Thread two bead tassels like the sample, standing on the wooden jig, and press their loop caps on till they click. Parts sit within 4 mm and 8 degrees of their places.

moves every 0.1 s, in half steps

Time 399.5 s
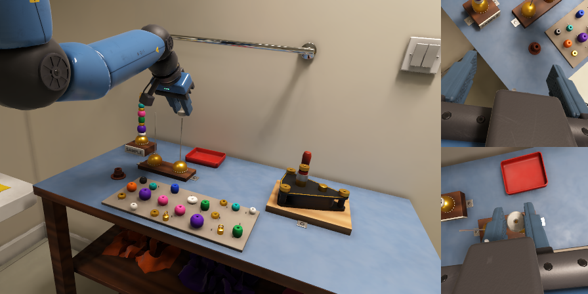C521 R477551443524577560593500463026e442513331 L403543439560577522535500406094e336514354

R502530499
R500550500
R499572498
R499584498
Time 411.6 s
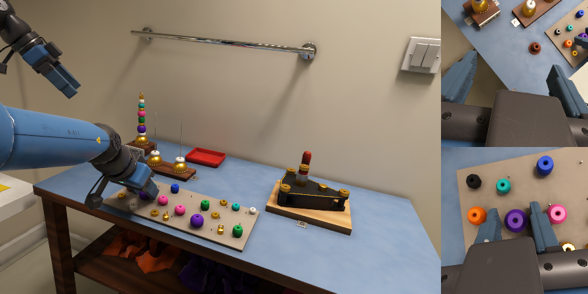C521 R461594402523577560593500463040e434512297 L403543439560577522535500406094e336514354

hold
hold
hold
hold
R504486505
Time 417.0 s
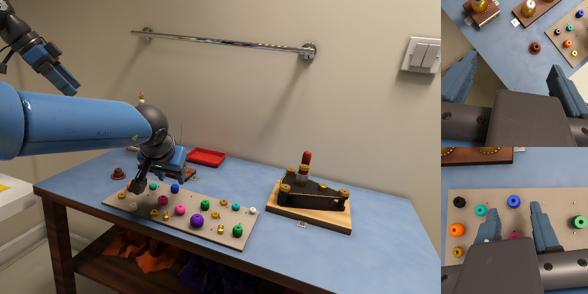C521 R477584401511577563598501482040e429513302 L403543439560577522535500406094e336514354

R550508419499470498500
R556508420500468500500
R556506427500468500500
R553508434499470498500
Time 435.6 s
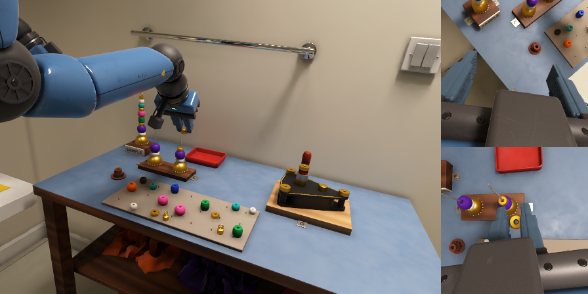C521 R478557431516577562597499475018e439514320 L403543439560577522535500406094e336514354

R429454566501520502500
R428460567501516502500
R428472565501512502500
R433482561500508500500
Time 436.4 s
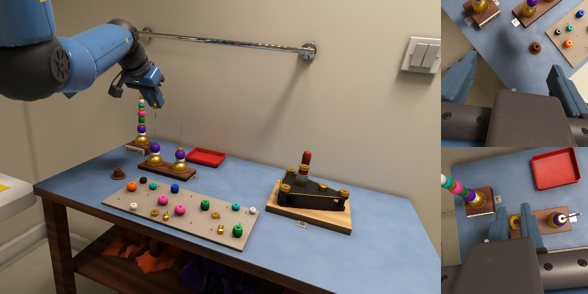C521 R456549451524577560593500463018e438512337 L403543439560577522535500406094e336514354

hold
hold
hold
R502508499
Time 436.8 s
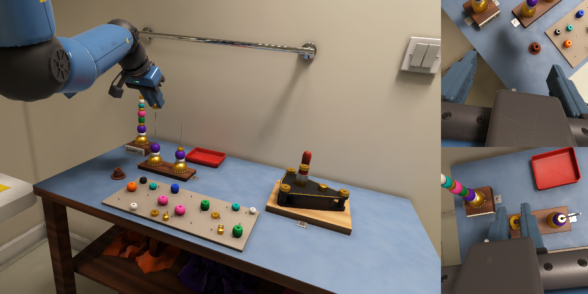C521 R456549451524577560593500464018e439512336 L403543439560577522535500406094e336514354

R502516499
R500524497
R499532498
R500552500
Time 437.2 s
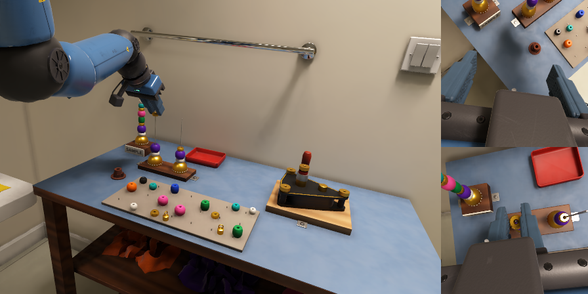C521 R457556451524577560593500464018e439512336 L403543439560577522535500406094e336514354

R500572500
R500582500
R499580498
R499560498
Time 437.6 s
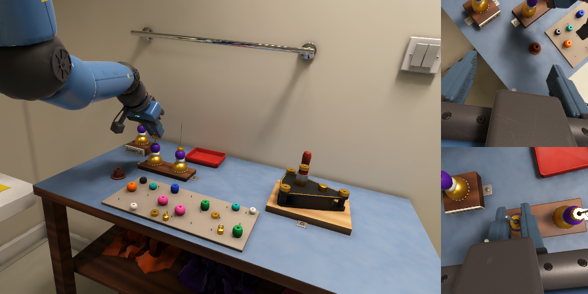C521 R457573451524577560593500463018e439512337 L403543439560577522535500406094e336514354

R499536498
R500518500
R500506500500500500512
hold
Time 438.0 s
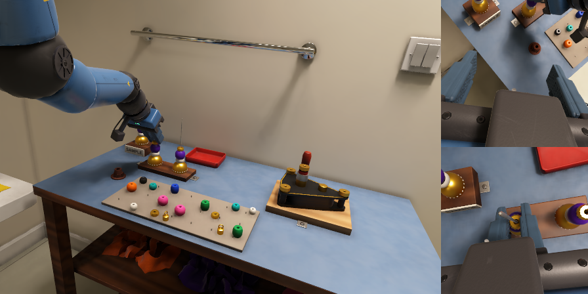C521 R457577451524577560593500464018e439512338 L403543439560577522535500406094e336514354

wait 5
R500500500
hold
R500500500
hold
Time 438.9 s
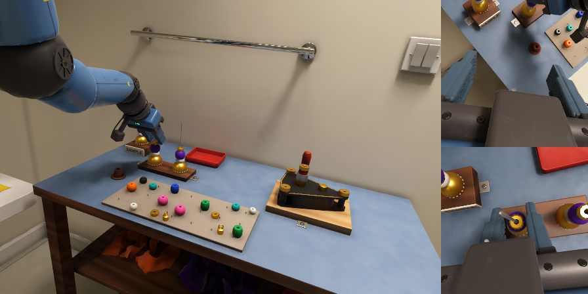C521 R457577451524577560593500464030e439512338 L403543439560577522535500406094e336514354

R499500496
R497500485
R493500470
R493500443
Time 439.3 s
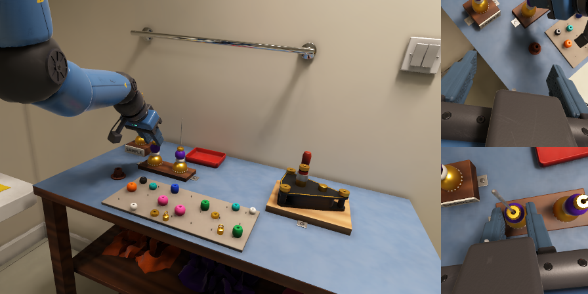C521 R456577446524577560593500464030e438512335 L403543439560577522535500406094e336514354

R499504417
R518508405
R539510405500502500503
R558514413
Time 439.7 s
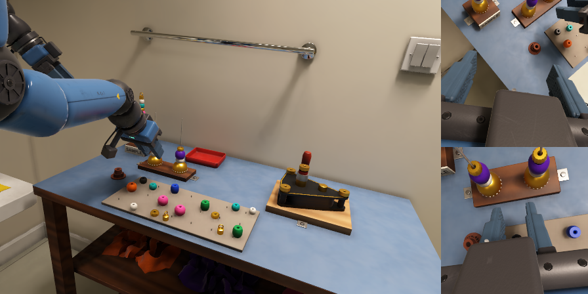C521 R461579425524577559593500463030e437514316 L403543439560577522535500406094e336514354

R571516424
R578516431500500500500
R583516434
R586516438500500500500
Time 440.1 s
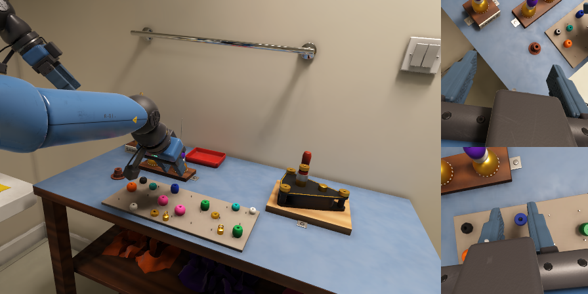C521 R479583410523577560593500463033e433514306 L403543439560577522535500406094e336514354

R586516438
R581514438
R573514444
R553510461
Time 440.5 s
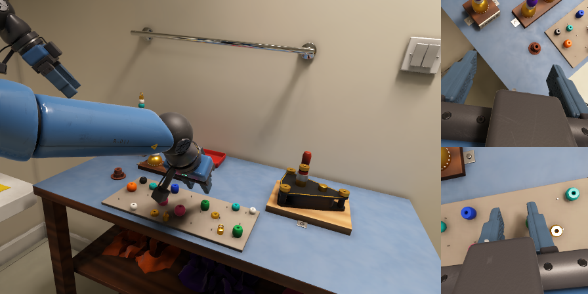C521 R496586397523577560593501463033e430514307 L403543439560577522535500406094e336514354

R534506478
R516504488
hold
hold
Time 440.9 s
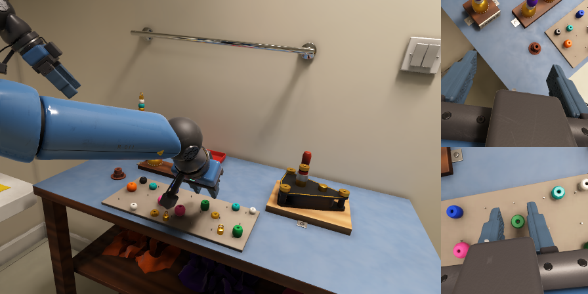C521 R499586395523577560593500463033e430514309 L403543439560577522535500406094e336514354

hold
R500514500
R500528500
R501534502
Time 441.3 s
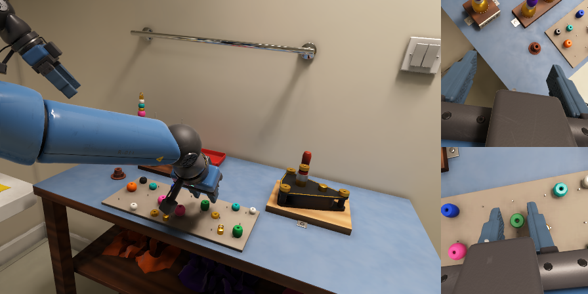C521 R499590395523577560593500463033e431514310 L403543439560577522535500406094e336514354

R501530502
R500520500
R499508498
R500502500
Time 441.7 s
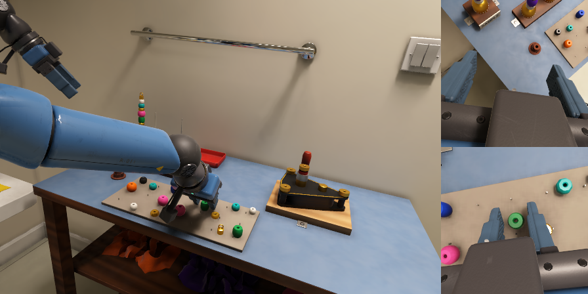C521 R499594395524577560593500463033e432514311 L403543439560577522535500406094e336514354

hold
R500500500500500500467
hold
hold
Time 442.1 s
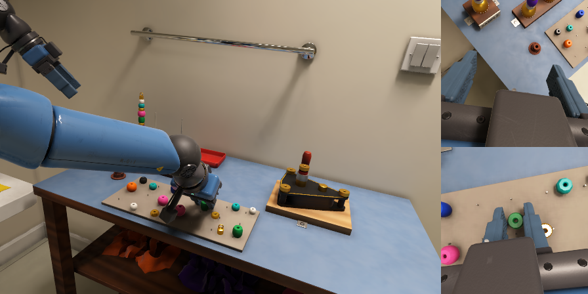C521 R499594395524577560593500463020e433514311 L403543439560577522535500406094e336514354

hold
hold
hold
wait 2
R498488504
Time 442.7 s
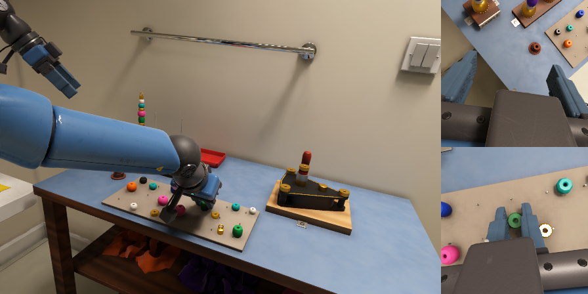C521 R499594395524577560593500463019e433514311 L403543439560577522535500406094e336514354

R494474512
R486456528
R480440544
R474432556
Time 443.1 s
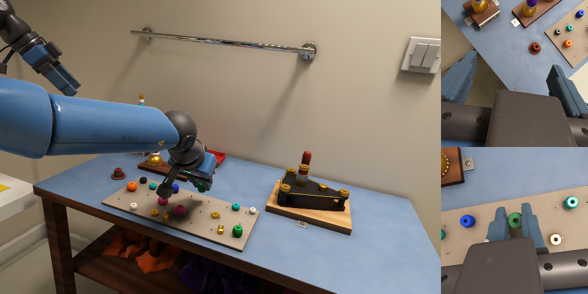C521 R495583403524577559593500463019e432514310 L403543439560577522535500406094e336514354

R470430561
R468430565
R469430567
R471428568
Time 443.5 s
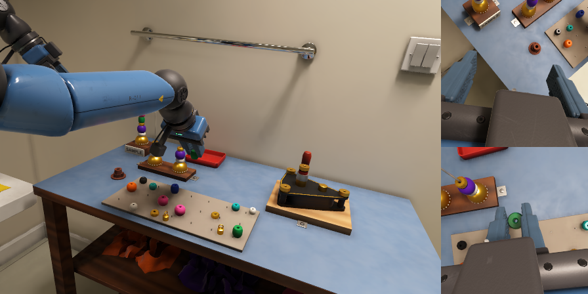C521 R488568417524577559593500463019e435514312 L403543439560577522535500406094e336514354

R468430568
R467434571
R467436571
R468444568
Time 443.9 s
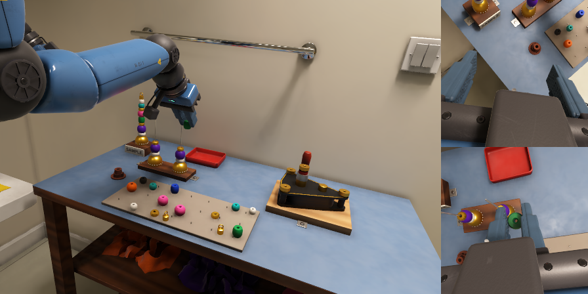C521 R481553433524577560593500463019e440514321 L403543439560577522535500406094e336514354

R472454563
R478472548
R485486531
R493494515
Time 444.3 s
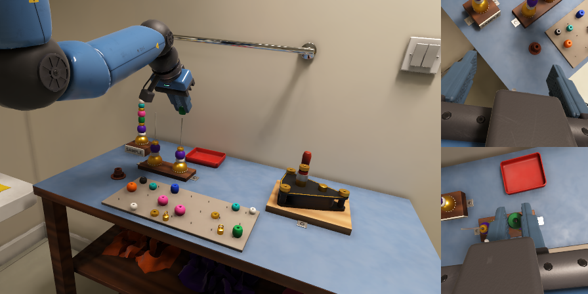C521 R477548442524577560593500463019e442513330 L403543439560577522535500406094e336514354

hold
hold
R500508497
R499518498
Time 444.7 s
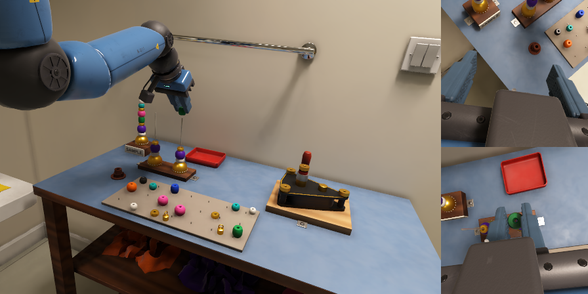C521 R477549442523577560593500463019e442513331 L403543439560577522535500406094e336514354

R500524500
R500528500
R500548500
R500566500
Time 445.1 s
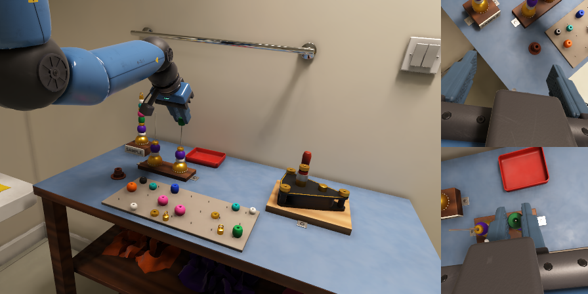C521 R477558442523577560593500463019e442513330 L403543439560577522535500406094e336514354

R499574498
R500572497
R500554500
R500532500
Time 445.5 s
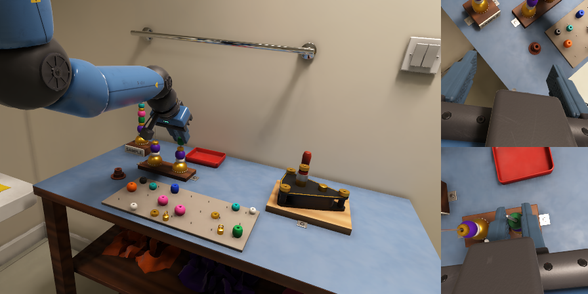C521 R477572442524577560593500463019e442513331 L403543439560577522535500406094e336514354

R499516498
R500508500500500500512
R500502500
hold
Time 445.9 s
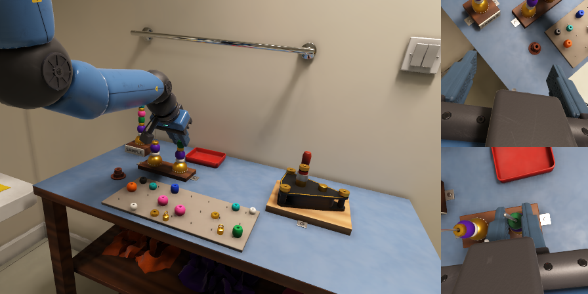C521 R477574442524577560593500463028e442513332 L403543439560577522535500406094e336514354

hold
hold
hold
R495498486
R488500467
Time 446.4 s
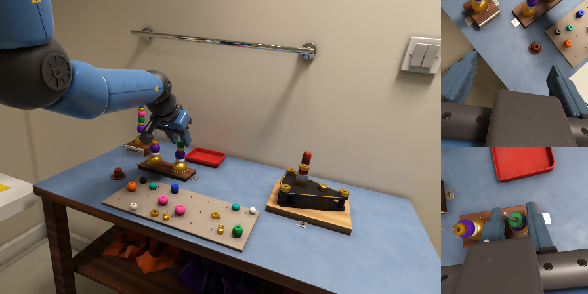C521 R477573441524577560593500463031e442513330 L403543439560577522535500406094e336514354

R481502440
R480502415
R491504400
R505508395
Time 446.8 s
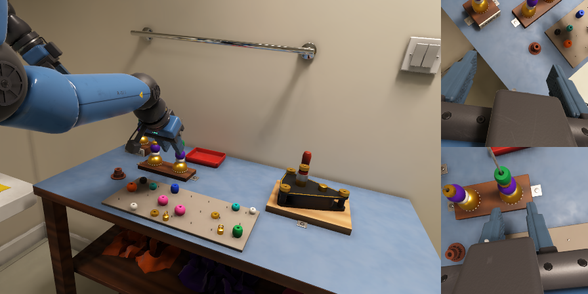C521 R473574424523577560593500463031e437514314 L403543439560577522535500406094e337514354

R525512398
R543516402
R561518414
R572520423
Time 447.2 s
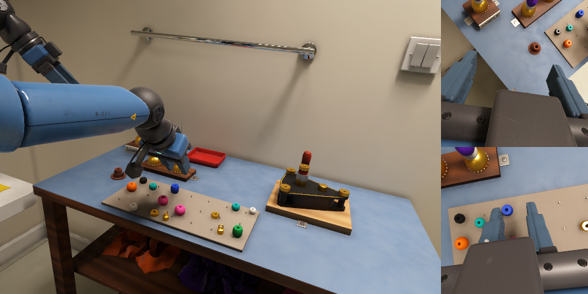C521 R482577402523577560593500463031e428513301 L403543439560577522535500406094e336514354

R580520430
R584522432
R587522432
R586520435
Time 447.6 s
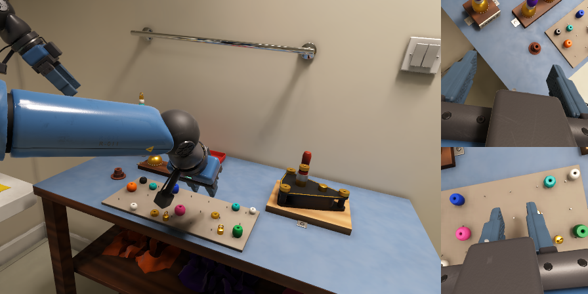C521 R500582387523576560593501463031e425513306 L403543439560577522535500406094e336514354

R582520436
R575518443
R555514457
R534508472
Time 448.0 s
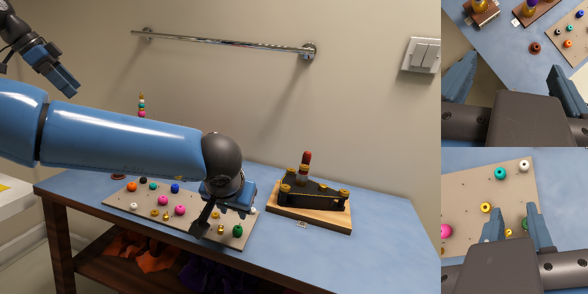C521 R515586374523576560593500463031e431514313 L403543439560577522535500406094e336514354

R518504487
hold
hold
hold
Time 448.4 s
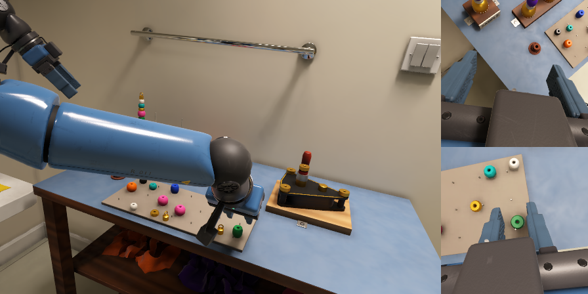C521 R518586373524577560593500463031e432514314 L403543439560577522535500406094e336514354

R498514501
R498530501
R500534500
R500530500
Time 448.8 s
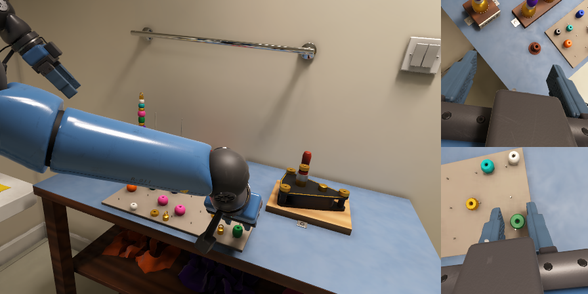C521 R517591373523577560593500463031e434514315 L403543439560577522535500406094e336514354

R500520500
R500510500
hold
hold
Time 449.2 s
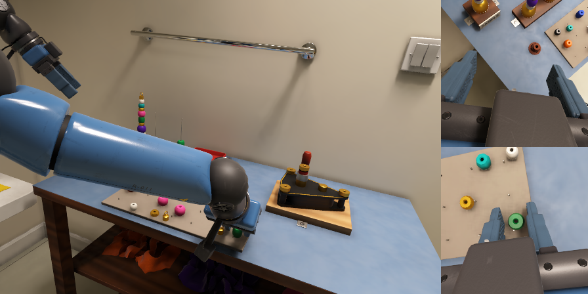C521 R518594373524577560593500463031e435514315 L403543439560577522535500406094e336514354

R500498500500500500468
hold
hold
hold
hold
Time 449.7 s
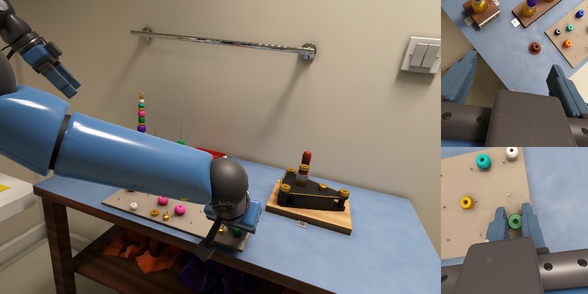C521 R518594373524577560593500463020e435514315 L403543439560577522535500406094e336514354

hold
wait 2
R495490506
R486476515
R472464533
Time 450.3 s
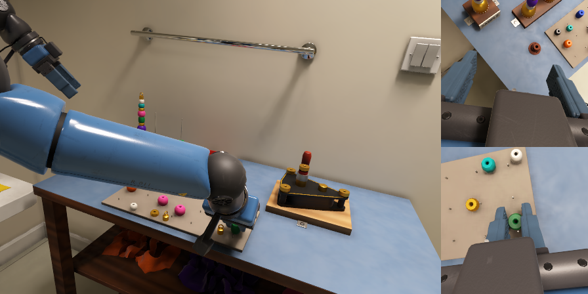C521 R516592375524577559593500463020e434514314 L403543439560577522535500406094e336514354

R457454553
R448452568
R444452573
R441452575
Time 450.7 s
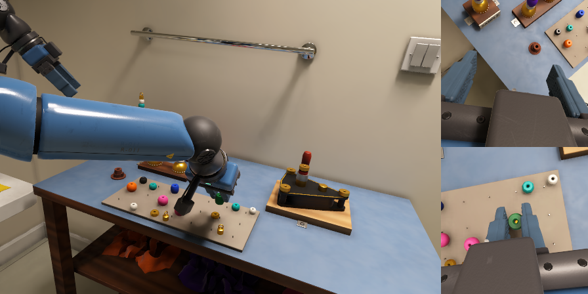C521 R505582388524577559593500463020e429514310 L403543439560577522535500406094e336514354

R441454575
R442456577
R442456577
R439456576
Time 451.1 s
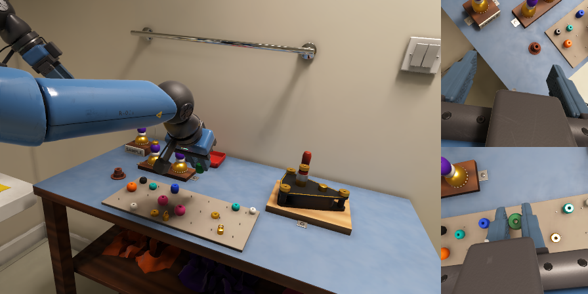C521 R492572405524577559593499463020e431514307 L403543439560577522535500406094e336514354

R439456576
R441454575
R441454575
R442456577
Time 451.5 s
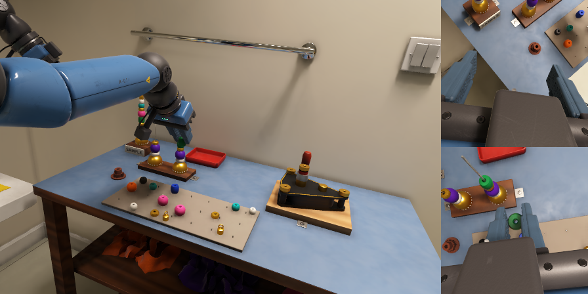C521 R479562422524577559593500463020e436514313 L403543439560577522535500406094e336514354

R442456577
R439458576
R439460576
R441464572
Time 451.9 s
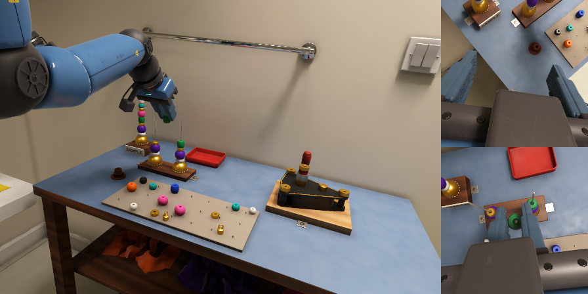C521 R466552439524577560593500463020e439514326 L403543439560577522535500406094e336514354

R448470565
R462482550
R476490532
R489496513
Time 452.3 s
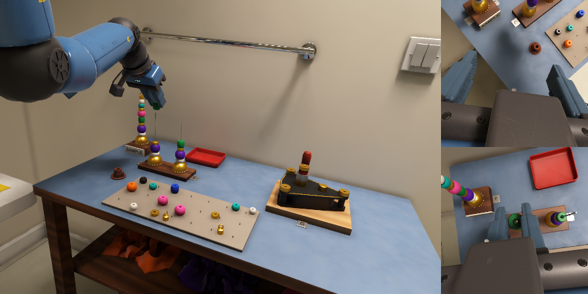C521 R457548451524577559593500463020e439512336 L403543439560577522535500406094e336514354

hold
hold
hold
R500508500
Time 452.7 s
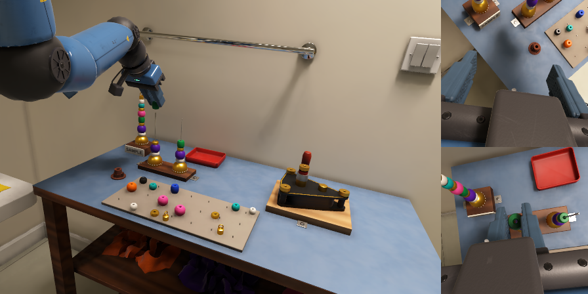C521 R457548451524577560593500463020e439512337 L403543439560577522535500406094e336514354

R500516500
R500522500
R500528500
R500548500
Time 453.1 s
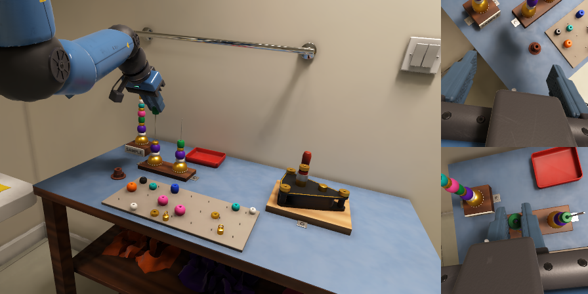C521 R457553451524577560593500463020e439512336 L403543439560577522535500406094e336514354

R499568498
R499574498
R500570500
R500554500
